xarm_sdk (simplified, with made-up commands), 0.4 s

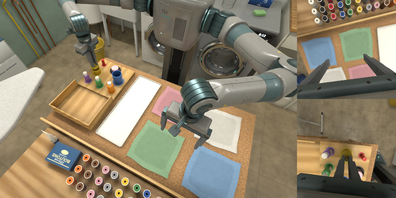R 473 -329 899, -1 0 -100, -100 -4 1, 13. L 658 306 1004, 0 0 -100, 0 -100 0, 128. Base. Camera 921 319 1585, -49 -29 -82, -53 85 2
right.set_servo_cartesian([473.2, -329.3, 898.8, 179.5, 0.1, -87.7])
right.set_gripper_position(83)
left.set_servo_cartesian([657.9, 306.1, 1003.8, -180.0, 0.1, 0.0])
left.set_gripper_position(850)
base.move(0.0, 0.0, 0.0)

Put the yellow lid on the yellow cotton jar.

right.set_servo_cartesian([472.7, -329.6, 890.4, 179.9, 0.2, -87.7])
right.set_gripper_position(55)
left.set_servo_cartesian([657.6, 305.8, 1004.0, -180.0, 0.0, 0.0])
